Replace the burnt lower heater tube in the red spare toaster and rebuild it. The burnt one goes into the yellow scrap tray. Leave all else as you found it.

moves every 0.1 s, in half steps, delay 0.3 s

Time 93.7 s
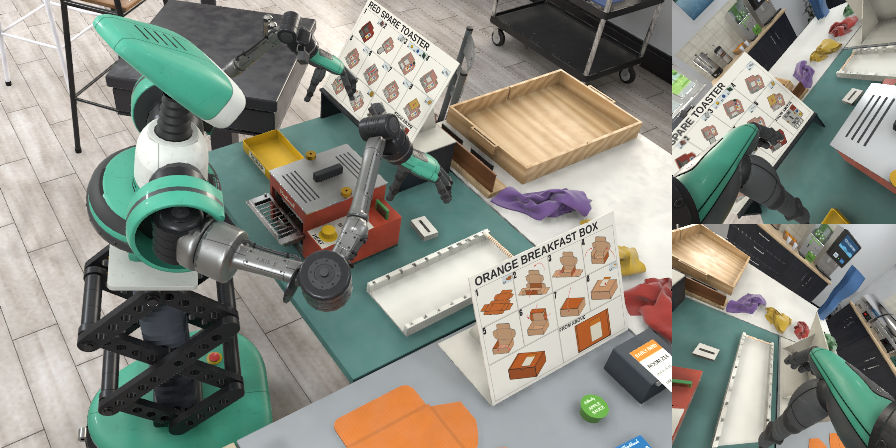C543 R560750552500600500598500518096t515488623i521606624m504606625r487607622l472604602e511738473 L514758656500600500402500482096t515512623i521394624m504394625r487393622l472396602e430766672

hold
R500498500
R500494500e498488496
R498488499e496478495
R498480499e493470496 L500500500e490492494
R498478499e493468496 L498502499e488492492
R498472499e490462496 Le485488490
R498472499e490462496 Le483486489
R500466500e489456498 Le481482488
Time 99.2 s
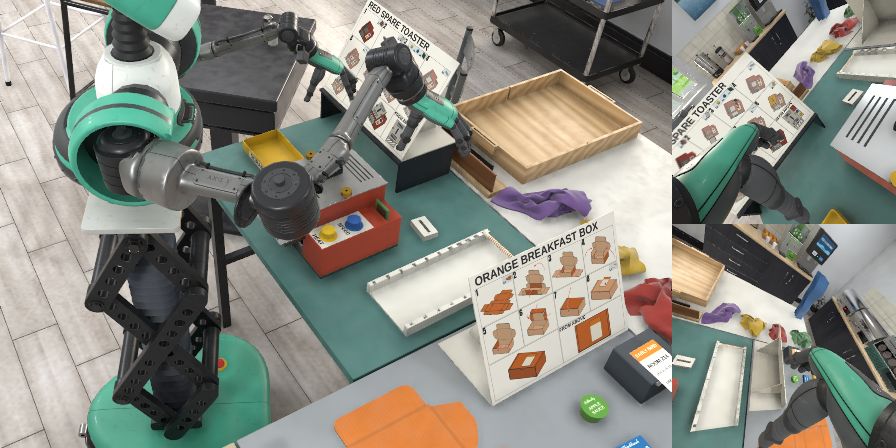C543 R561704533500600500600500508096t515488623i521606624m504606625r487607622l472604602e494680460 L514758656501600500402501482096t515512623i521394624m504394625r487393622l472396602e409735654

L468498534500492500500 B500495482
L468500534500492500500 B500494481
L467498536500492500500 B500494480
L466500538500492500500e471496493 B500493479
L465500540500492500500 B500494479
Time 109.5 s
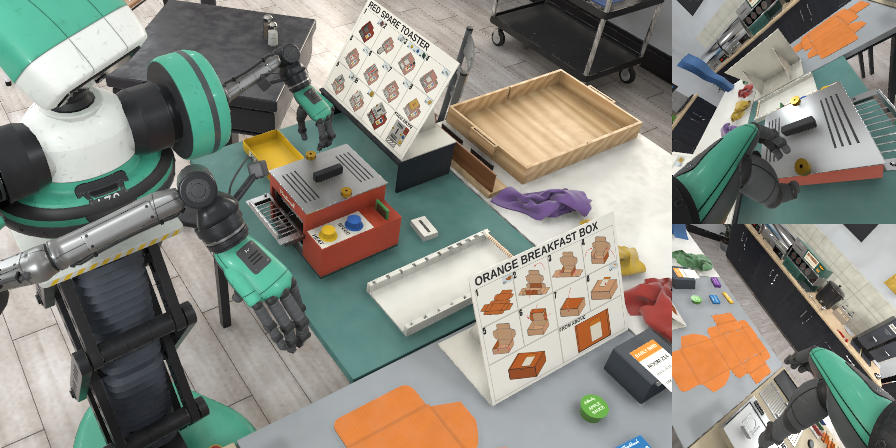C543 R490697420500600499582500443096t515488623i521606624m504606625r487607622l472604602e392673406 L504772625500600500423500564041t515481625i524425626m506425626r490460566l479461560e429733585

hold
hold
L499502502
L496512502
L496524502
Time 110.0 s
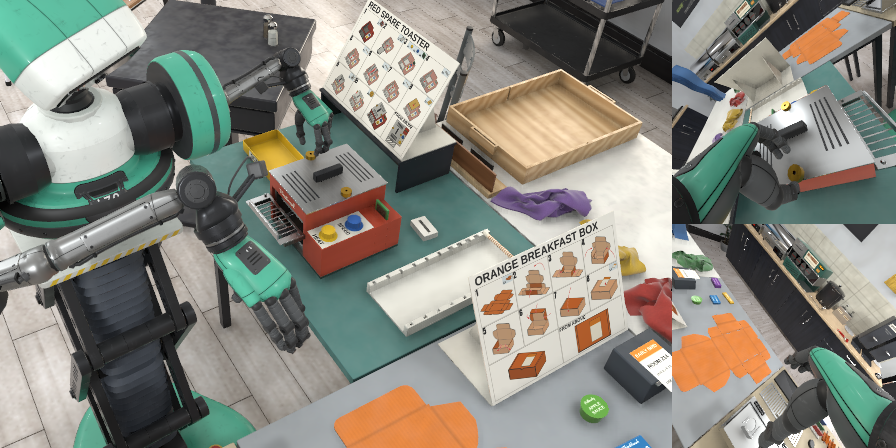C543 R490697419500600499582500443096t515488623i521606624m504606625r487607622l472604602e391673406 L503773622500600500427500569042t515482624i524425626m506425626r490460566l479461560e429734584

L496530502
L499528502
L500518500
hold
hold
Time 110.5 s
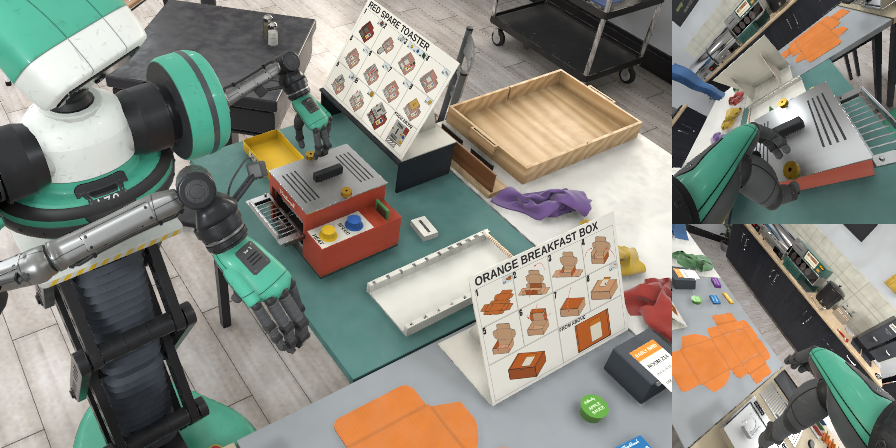C543 R490697419500600499582500443096t515488623i521606624m504606625r487607622l472604602e391673406 L502777623500600500427500568042t515482624i524425626m506425626r490460566l479461560e429734584

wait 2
L500500500
L500504500
L500508500
L500508500
L500508500
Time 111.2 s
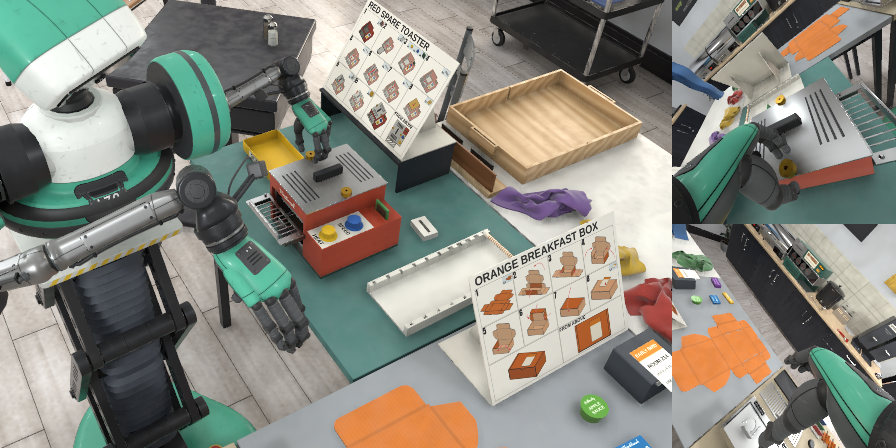C543 R490697419500600499582500443096t515488623i521606624m504606625r487607622l472604602e391673406 L502779623500600500427500568042t515482624i524425626m506425626r490460566l479461560e429735583

L500508500
L500500500
Lm501499500
hold
hold
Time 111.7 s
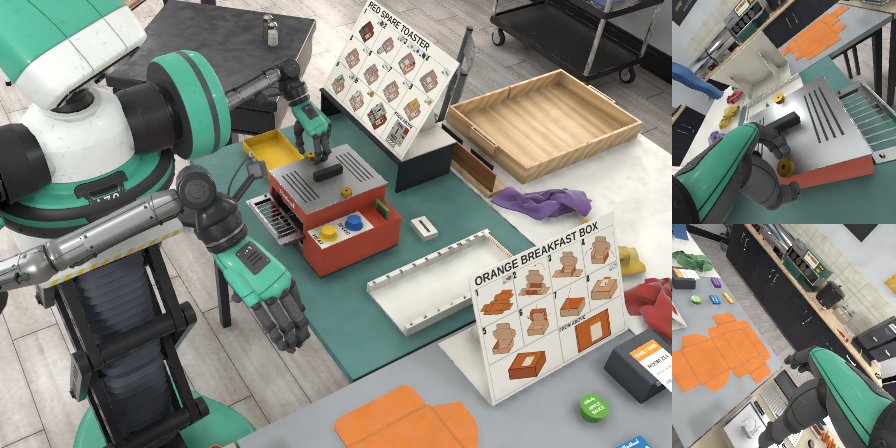C543 R490697419500600499582500443096t515488623i521606624m504606625r487607622l472604602e391673406 L502781623500600500427500568042t515482624i524425626m506425625r490460566l479461560e429735583

hold
hold
hold
hold
hold
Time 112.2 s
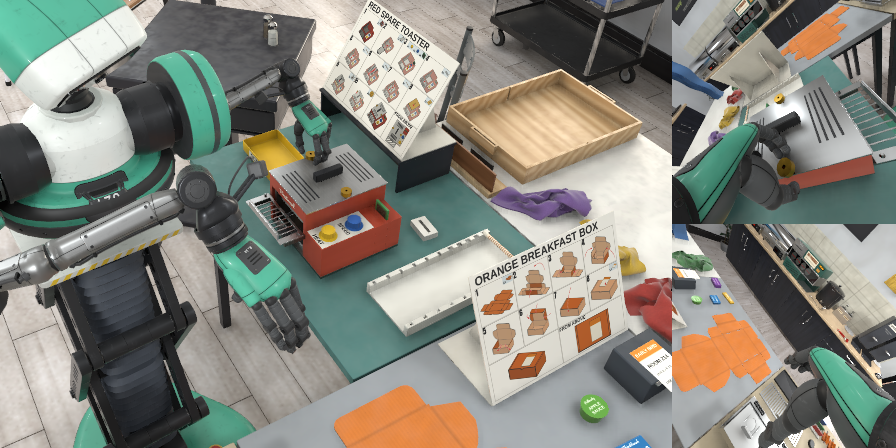C543 R490697419500600499582500443096t515488623i521606624m504606625r487607622l472604602e391673406 L502781623500600500427500568042t515482624i524425626m507425625r490460566l479461560e429735583

Lm499500500
Lt500497500i500504500m499503500
L497498501t500495500i500506500m500505500
L496496500i500506500m500505500
L496496500t500496500i500506500m500505500
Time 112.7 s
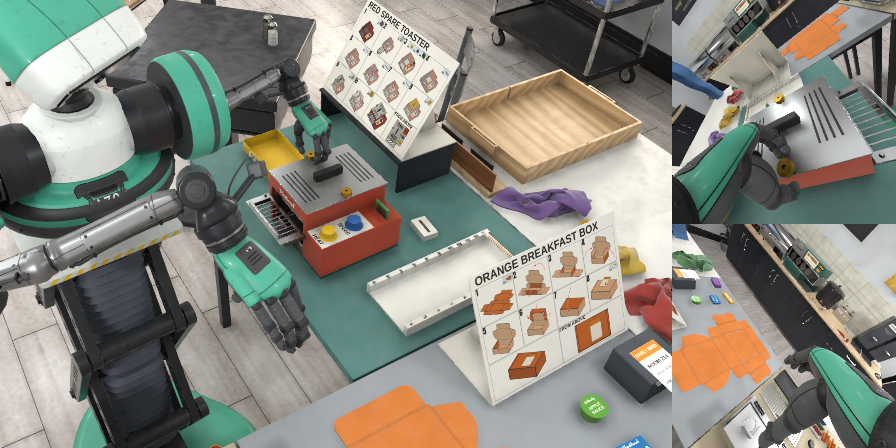C543 R490697419500600499582500443096t515488623i521606624m504606625r487607622l472604602e391673406 L502781623500600500427500568042t515482624i524425626m506425625r490460566l479461560e429735583

Lt500497500i500506500m500505500
Lt500497500i500506500m500505500
Lt500496500i500506500m500500499
Lt500496500i500506499m500500499
Lt500496500
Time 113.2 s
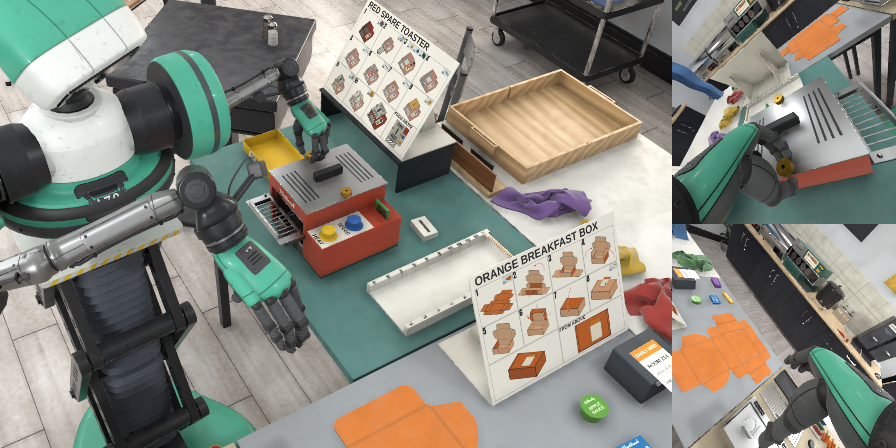C543 R490697419500600499582500443096t515488623i521606624m504606625r487607622l472604602e391673406 L502780623500600500427500568028t515475624i524434626m506432626r490460566l479461560e429735583

Lt500496500i499501499
Lt500496500m500499500
Lt500496500
Lt500496499i499504499m500502500r500500499l500500499
Lt501490497i499508498m500506499r500500497l500500498
Lt501485495i499511497m500509498l501500497
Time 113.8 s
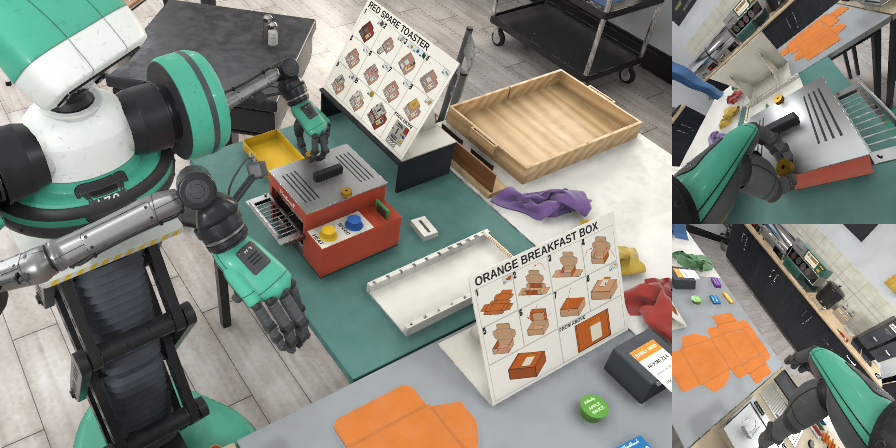C543 R490697419500600499582500443096t515488623i521606624m504606625r487607622l472604602e391673406 L502780623500600500427500568021t515470624i524437625m506431625r490460566l479461560e429735583

Lt501488496i499509497m500506498r500500497
Lt500491497i499507498m500504498r500500497l501499497
Lr500500497
Lr500500497l500500498
Lr500500497l500500498
hold
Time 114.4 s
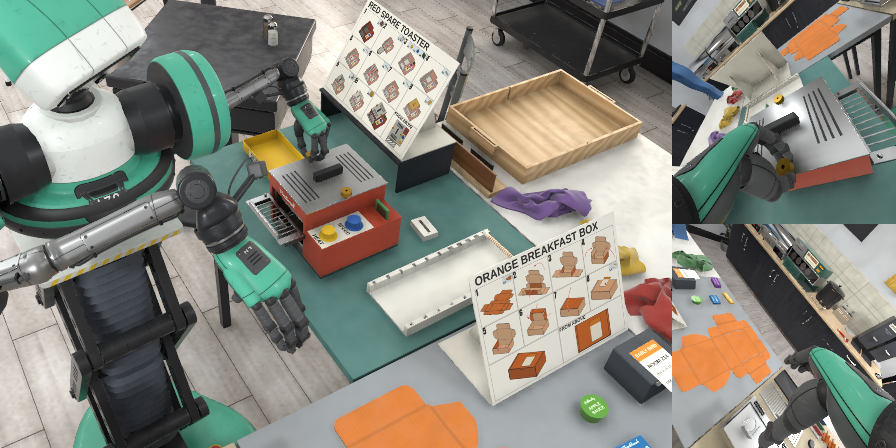C543 R490697419500600499582500443096t515488623i521606624m504606625r487607622l472604602e391673406 L502780623500600500427500568018t515468624i524439625m506432625r490460562l479460556e429735583

L500498500500492500500r500499498l500499498
L500498500500456500500e479522465
L503498499500414500500e485560417
L503498499500388500500t501491497r499499499l500499499e516590375
L503498502502382501500t502489497i498508498m499506499e558598354
L503500502502382501500t502487496i498508497m499507498l500499499e597584348
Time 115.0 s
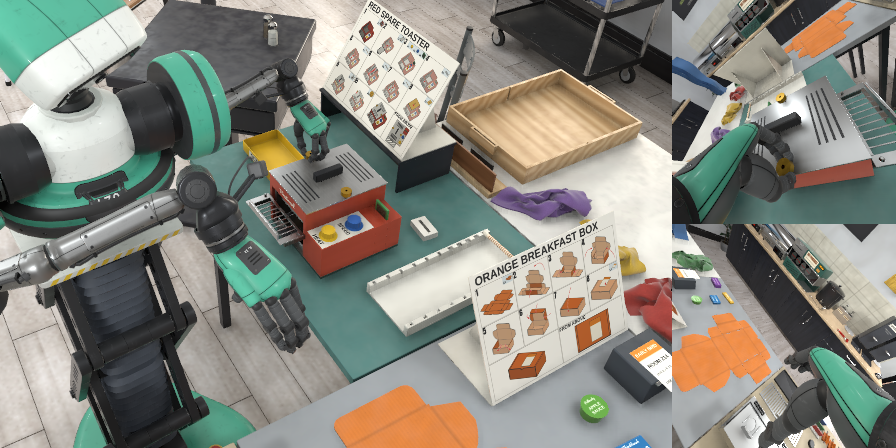C543 R490697419500600499582500443096t515488623i521606624m504606625r487607622l472604602e391673406 L502780623500600500420500560018t515468624i524439625m507432625r491459558l479460552e427737581

L502500504502390501500t502486496i498509497r500499499e620560356
L498498503502426501500e592528404
L495498504501468503500t500489497i499507498m500505499
Lt500496499i499502499m500502499
Lt500501500i500499500m500499500r500501501
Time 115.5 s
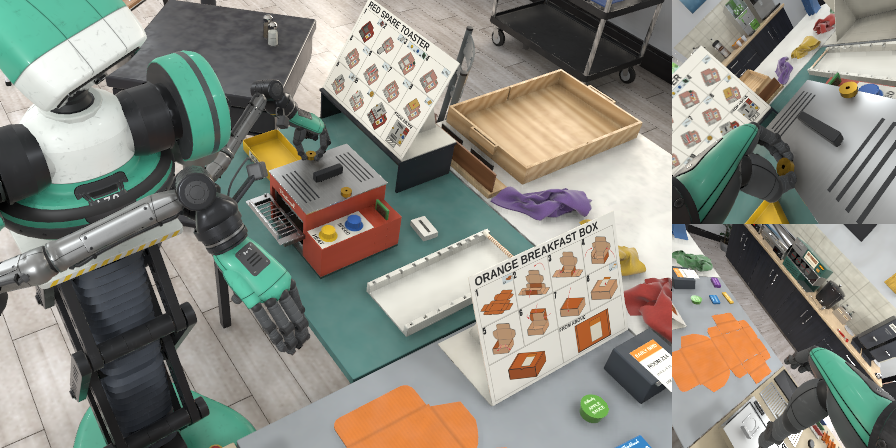C543 R490697419500600499582500442096t515488623i521606624m504606625r487607622l472604602e391674406 L502780622501600500405501468018t516468624i524439625m506433625r490458557l478458551e443757546

Lt500502500
Lt499503500i499499500m500499500
Lt499503500m500498500
Lt500503500i499499499m500497500
Lt500502500
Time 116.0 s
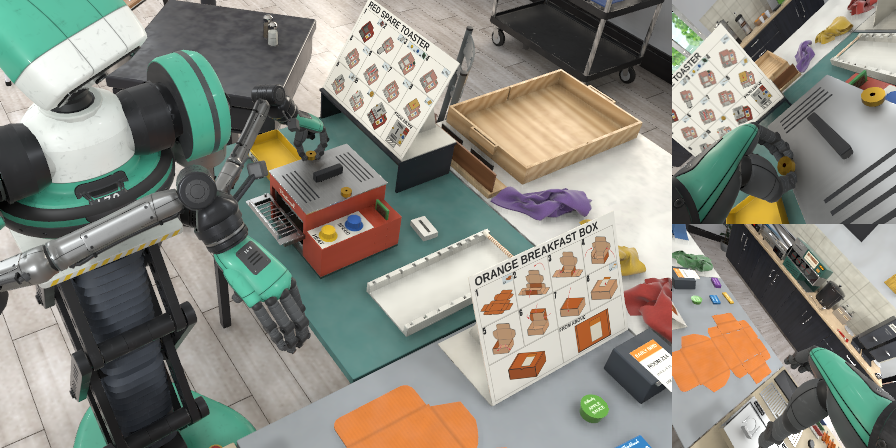C543 R490697419500600499582500443096t515488623i521606624m504606625r487607622l472604602e391673406 L502780623500600500411500454021t517469624i525435626m506431625r490459557l478458551e448758541

Lm500500499
Lm500503500
Li499502499m500504500
hold
hold
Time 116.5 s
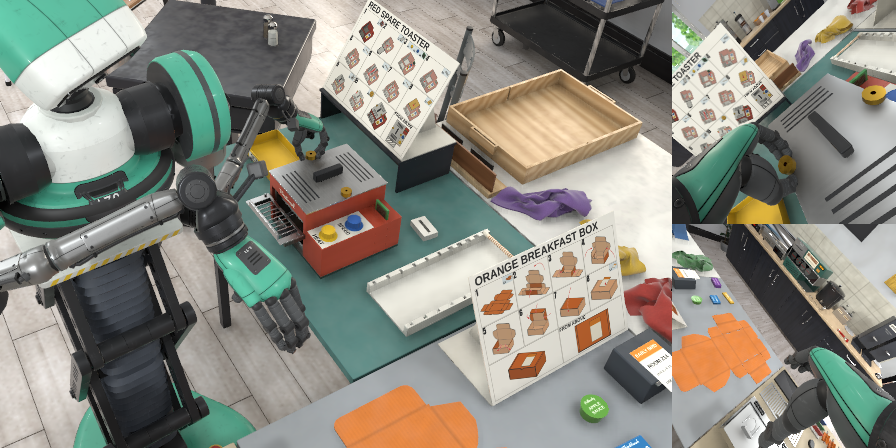C543 R490697419500600499582500443096t515488623i521606624m504606625r487607622l472604602e391673406 L501780623500600500411500455028t516473624i525432625m506428625r490459557l478458551e448758542

L500500500500546500500t500504500i499497500m500499500r500500502l500501503e498494537
L500500500500590500500t499504500i499496500m500498500r500499504
L498498503501616498500t499504500m500497500r500501505l501502506e477474606
L496500502498618499500i500498500m500499500r500501503
L499500502498618499500r500500502l500500503
L500498500498610499500r500500502l500500502
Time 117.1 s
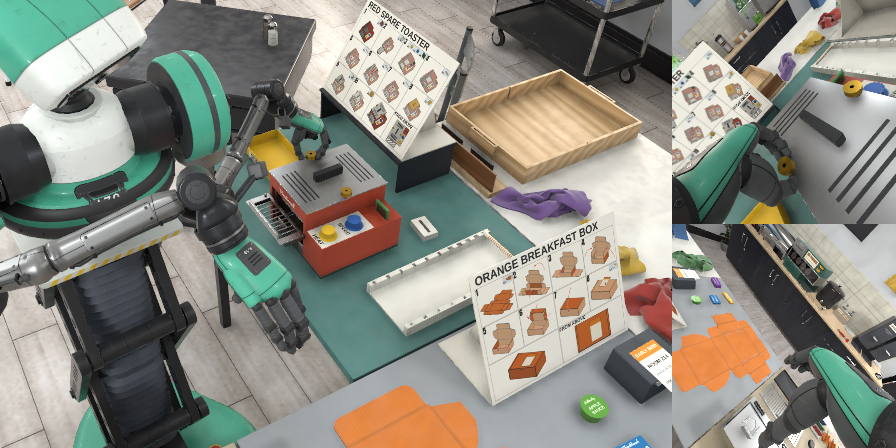C543 R490697419500600499582500443096t515488623i521606624m504606625r487607622l472604602e391673406 L502780623499600500402499482031t516476624i523430625m506430625r490459559l478459553e446757549

L503496499498574499500r500500502
L503496499r500500502
L503498499r500500502l500500501
hold
hold
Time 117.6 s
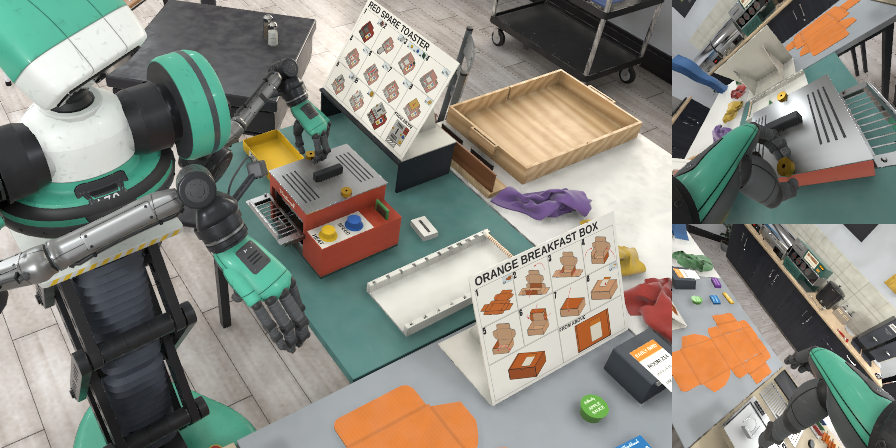C543 R490697419500600499582500443096t515488623i521606624m504606625r487607622l472604602e391673406 L502780623500600501425499567034t515477624i523428625m506429625r490459564l478460559e444747573

hold
hold
L506500483
L510500466
L512500463e489510481
L512498470t500498500e486504489
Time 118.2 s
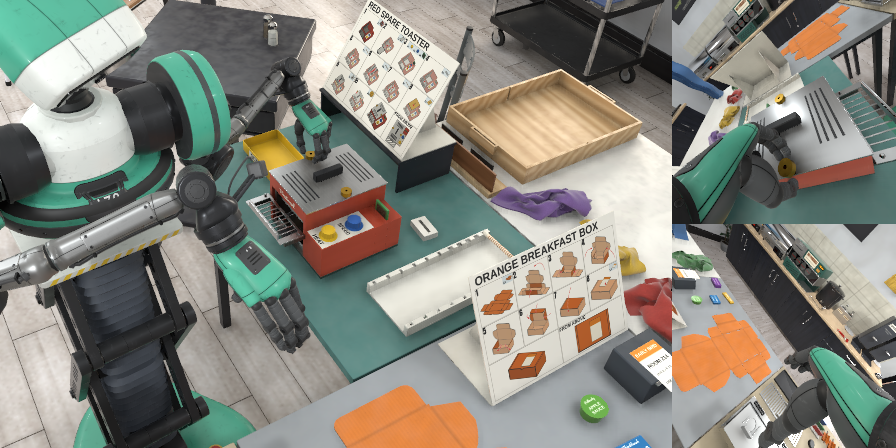C543 R490697419500600499582500443096t515488623i521606624m504606625r487607622l472604602e391673406 L502780623500600500427500568034t515477624i523428625m506429625r490459566l478461559e445746573

L516498479t500494500e489500498
L522500488t499493500e498498503
L525500497t498492499e505496510
L526500507t496492499
L524500518t493493499i501500501m500496501
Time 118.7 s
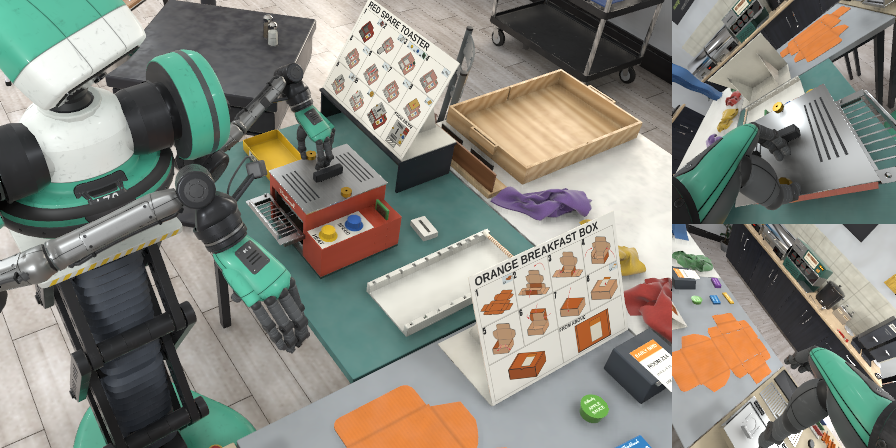C543 R489696419500600499582500443096t515488623i521606624m504606625r487607622l472604602e391673406 L504780616500600500427499568040t517483625i523428625m506429625r490459566l478461559e442748570

L522500526t490495499i501499501m500495501
L513502532t486500500m500495501
L500504533t485507501m500495501
L486506529500502500500t488512502
L475504520t494515502m500501500
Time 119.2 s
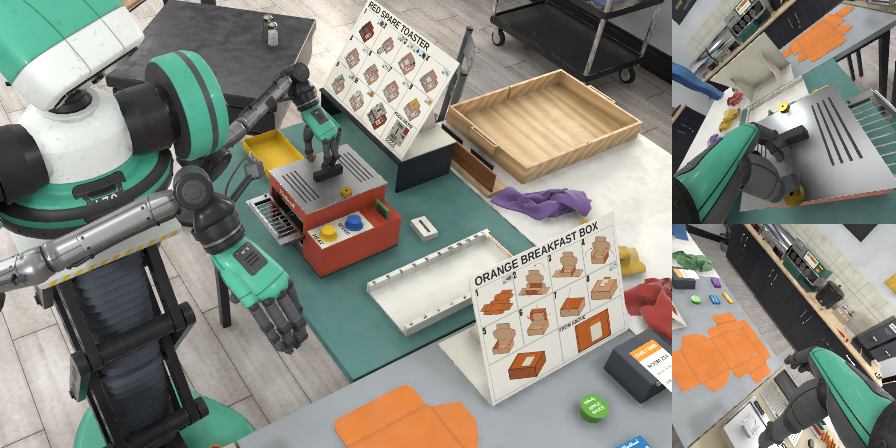C543 R489697419500600500582500442096t515488623i521606624m504606625r487607622l472604602e391673406 L509779617500600500426500568023t524468623i524429626m506431625r490459566l478461559e444747573

L471502505t499516502
L475498491t503511501
L484498480t505506501
L492498476t506499501
L500500474t507495500
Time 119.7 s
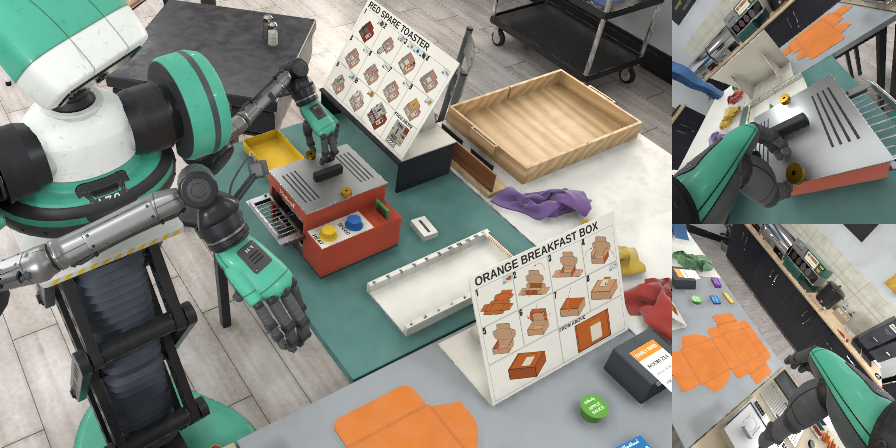C543 R490697420500600499582500443096t515488623i521606624m504606625r487607622l472604602e391674406 L506780623500600500427500568035t506478624i524429626m506428626r490459566l478461559e444745576

L506500475t506492500
L516500479t504490499
L521500485t502488499
L525500497t500489499
L526500507t497491498
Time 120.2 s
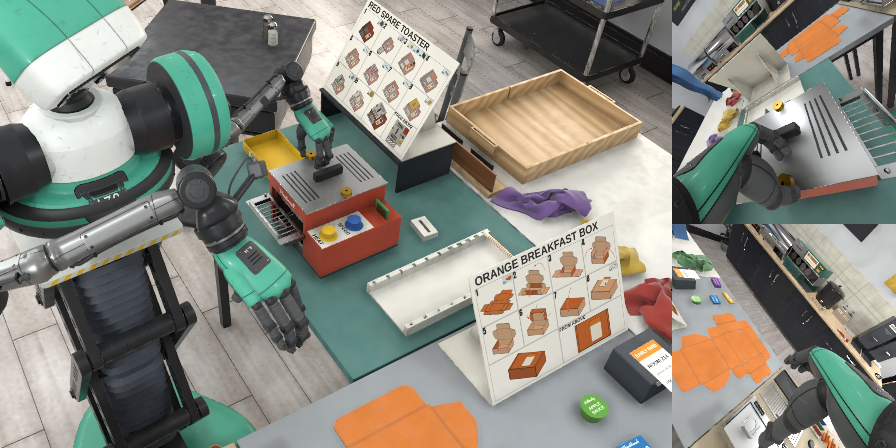C543 R490697419500600499582500443096t515488623i521606624m504606625r487607622l472604602e391673406 L504780617500600500427500568042t515486625i524429626m506428626r490459566l478461559e440747571

L524500518
L520500525t492497499m500495501
L509504530t489503501m500494501
L498504532t489508502m500495501
L484504528t490513503
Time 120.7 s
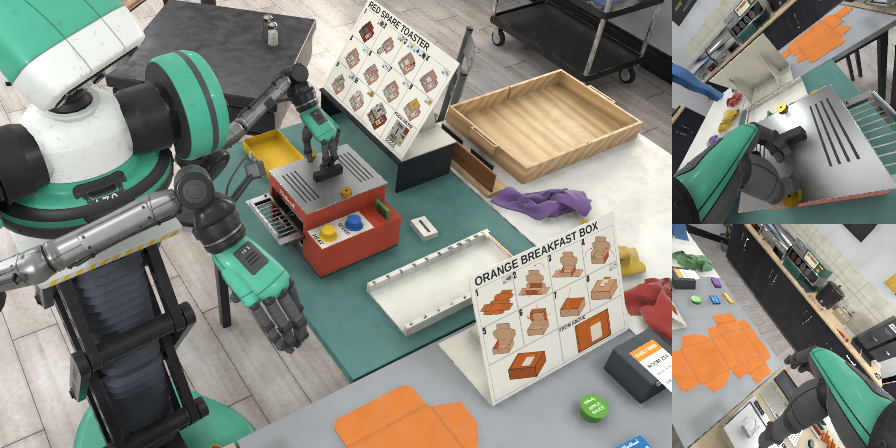C543 R489696419500600499582500443096t515488623i521606624m504606625r487607622l472604602e391673406 L508780616500600500427500568024t523470623i524430626m506433625r490459566l478461559e443747572

L475504520t494517503m500501500
L472504506t499519503
L473502494t504516502e488508485
L479500482t507510502
L488498474t506502501
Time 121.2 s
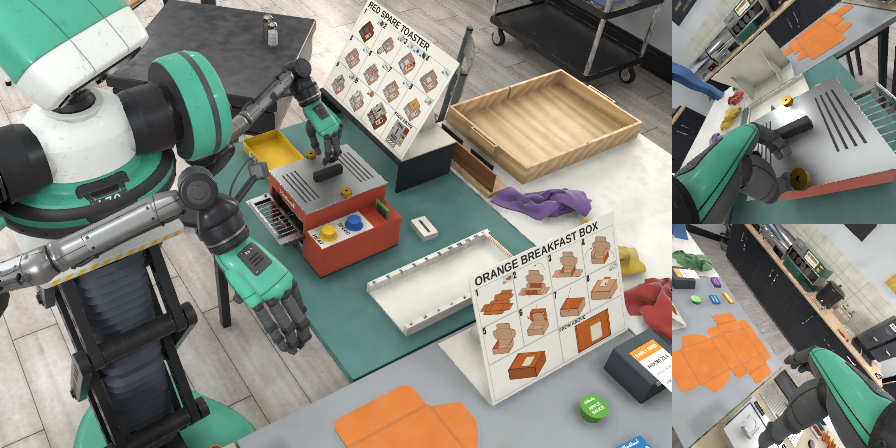C543 R490697419500600499582500442096t515488623i521606624m504606625r487607622l472604602e391674406 L508780622500600500427500569026t507469622i524429626m506427626r490459566l478461559e444745576

L498500473t504495500
L506500475t503493500
L516500482t502491499
L521500490t500491499
L524498499t498491499
